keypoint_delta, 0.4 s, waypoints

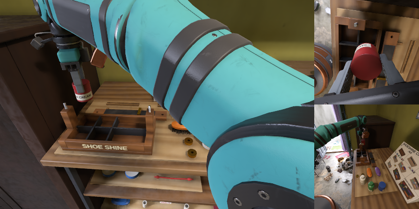R -249 234 472, 0 100 0, -27 0 96, 50. Camera 1245, -1 55 83, 100 1 0

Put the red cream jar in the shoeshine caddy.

R484583506497499508503499489
